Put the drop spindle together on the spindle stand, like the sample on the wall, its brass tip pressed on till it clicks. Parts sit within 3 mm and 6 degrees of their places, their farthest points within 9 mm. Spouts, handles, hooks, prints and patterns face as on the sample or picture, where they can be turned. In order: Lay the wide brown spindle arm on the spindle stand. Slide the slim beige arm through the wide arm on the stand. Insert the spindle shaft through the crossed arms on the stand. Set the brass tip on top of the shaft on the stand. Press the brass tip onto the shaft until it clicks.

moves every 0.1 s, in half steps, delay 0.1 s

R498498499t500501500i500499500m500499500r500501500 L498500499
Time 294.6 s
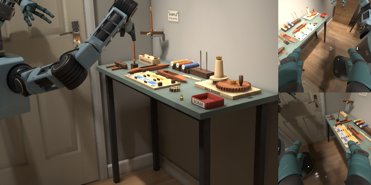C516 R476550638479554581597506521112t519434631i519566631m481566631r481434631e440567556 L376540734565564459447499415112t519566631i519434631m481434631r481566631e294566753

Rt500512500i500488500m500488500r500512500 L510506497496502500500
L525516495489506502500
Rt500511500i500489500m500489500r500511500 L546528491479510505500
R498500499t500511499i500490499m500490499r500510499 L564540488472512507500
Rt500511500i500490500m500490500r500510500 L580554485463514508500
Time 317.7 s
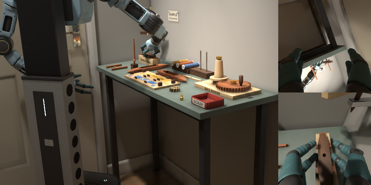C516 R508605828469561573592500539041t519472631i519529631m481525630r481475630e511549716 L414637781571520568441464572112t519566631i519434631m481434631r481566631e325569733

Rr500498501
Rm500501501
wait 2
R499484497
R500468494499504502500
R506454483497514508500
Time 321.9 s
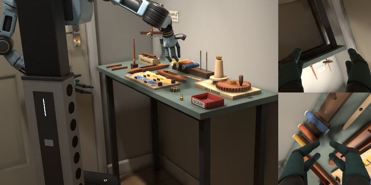C516 R543601756523595524464531412022t519481631i519520631m481519631r481481631e515536670 L414637781571520568441464572112t519566631i519434631m481434631r481566631e325569733

R524500458489542517500
R524500458491542518500
R523502460491542518500
R524506458491542518500
R526510458491542518500
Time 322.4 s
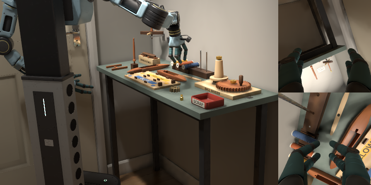C516 R548602747515598511435518426022t519481631i519520631m481519631r481481631e514537669 L414637781571520568441464572112t519566631i519434631m481434631r481566631e325569733

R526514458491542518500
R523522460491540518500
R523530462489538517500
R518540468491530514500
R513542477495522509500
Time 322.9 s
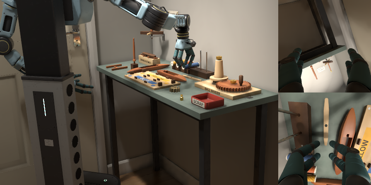C516 R554606738503600502414503448022t519481631i519520631m481519631r481481631e515539671 L414637781571520568441464572112t519566631i519434631m481434631r481566631e325569733

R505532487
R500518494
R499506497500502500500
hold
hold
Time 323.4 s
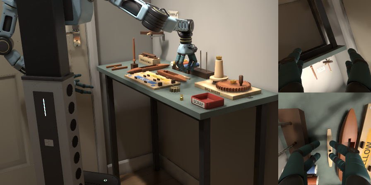C516 R555612736500600500411500455022t519481631i519520631m481519631r481481631e514540673 L414637781571520568441464572112t519566631i519434631m481434631r481566631e325569733

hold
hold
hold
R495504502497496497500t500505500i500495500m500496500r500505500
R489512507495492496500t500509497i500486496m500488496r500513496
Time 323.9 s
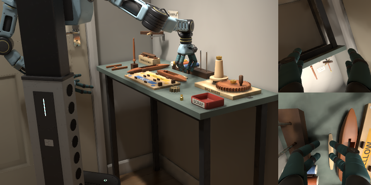C516 R555612736500600500411500455022t519481631i519520631m481519631r481481631e514540673 L414637781571520568441464572112t519566631i519434631m481434631r481566631e325569733

R488522508495490496500t500504500i500496500m500496500r500504500
R488528508495490496500t500510496i500485494m500486495r500515494
R492526505t500518491i500474485m500474486r500526485
R495520502t500497501i500504502m500503502r500496502
R502510494501498498500i500510504
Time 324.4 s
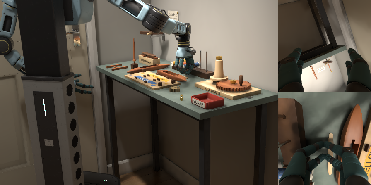C516 R553617738502600497414500450000t519493628i519504627m481506627r481495627e515542676 L414637781571520568441464572112t519566631i519434631m481434631r481566631e325569733

R510504485504500495500t500492503m500509503
R517498478505502493500i500506502m500507502
R520498473505502491500t500499501
R521498472505502491500r500499500
R522498470504504489500m500501501
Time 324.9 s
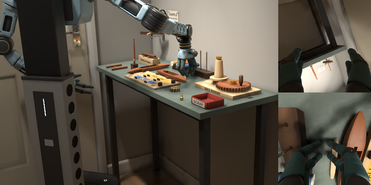C516 R556618734506600499413505450013t519485631i519514631m481515631r481486631e514541673 L414637781571520568441464572112t519566631i519434631m481434631r481566631e325569733

R524496470504504489500
R524496470504504489500m500499500
R523496472505502491500
R521498472505502491500
R520498473505502491500
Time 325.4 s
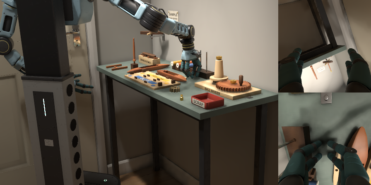C516 R562618728513599503413513453013t519485632i519515631m481515631r481485631e512540668 L414637781571520568441464572112t519566631i519434631m481434631r481566631e325569733

R519496477503502491500
R509488486
R498480499500500500500t500496500i500505500m500504500r500495500
R481476516497500508500
R469478533496500516500i500504500m500504500r500496500
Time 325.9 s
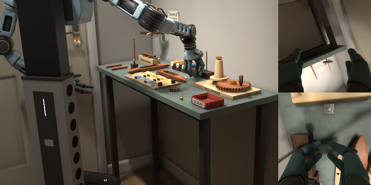C516 R565616725516599505413517454017t519483632i519517631m481516631r481484631e511539665 L414637781571520568441464572112t519566631i519434631m481434631r481566631e325569733

R459488547494500521500e519506535
R457496552494500523500
R462500550493500519500
R470502542495500513500
R479502528
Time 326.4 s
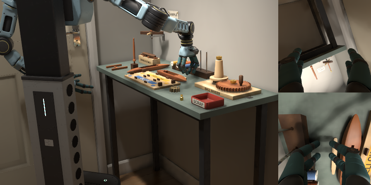C516 R557614735503600500412503453022t519481632i519519631m481519631r481481631e514540672 L414637781571521568441464572112t519566631i519434631m481434631r481566631e325569733

R488500515
hold
hold
hold
R497498497500494500500t500504499i500496499m500496499r500504499
R496496492500484500500t500510496i500486495m500486495r500514495
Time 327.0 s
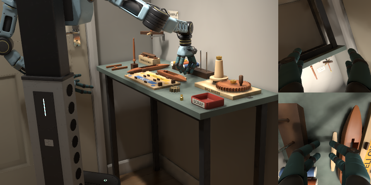C516 R555615737500600499412500453022t519481632i519519631m481519631r481481631e515540675 L414637781571520568441464572112t519566631i519434631m481434631r481566631e325569733

R497494486500470500500t500505498i500494498m500494498r500506498
R496492482502456501500t500509497i500486495m500486495r500514495
R494490476502444501500t500496502i500505502m500505502r500495502
R495488475500434500500i500506503r500494503
R495488475500428500500
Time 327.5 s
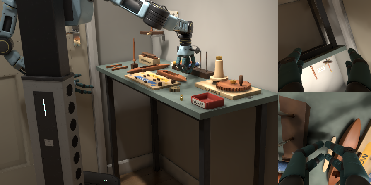C516 R554613734500600500428500430005t519488630i519510629m481509629r481490629e516537672 L414637781571520568441464572112t519566631i519434631m481434631r481566631e325569733

R495490475500426500500t500497501
R496490475500426500500m500502501
R499492474500426500500
R501492475500424500500
R503494475500424500500
